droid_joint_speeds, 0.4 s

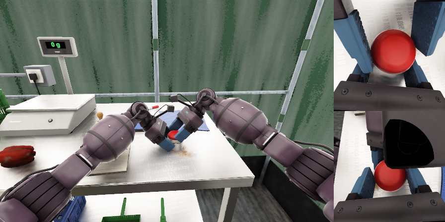R joints 86 41 -35 70 -80 87 -62, 788 -74 63, -15 68 -72, 98 21 0, 61. L joints 86 22 -28 62 -95 84 -59, 790 -51 22, -13 -72 -68, -98 18 0, 61. Torso joints 132. Camera 294 -6 365, 92 -6 -39, -6 -100 0

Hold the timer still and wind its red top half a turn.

[-0.17, 0.11, 0.05, 0.41, -0.32, -0.41, 0.75, 0.44, 0.00, 0.00, 0.00, 0.00, 0.00, 0.00, 0.00, 0.40, 0.000]
